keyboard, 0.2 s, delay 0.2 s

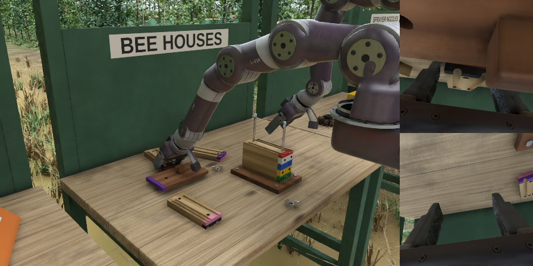R 280 401 1166, -44 77 46, -73 0 -68, 76. L -110 495 1067, -39 73 57, -83 0 -56, 76. Base. Camera 514, 0 34 94, 100 0 0

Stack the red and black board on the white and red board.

L> x29
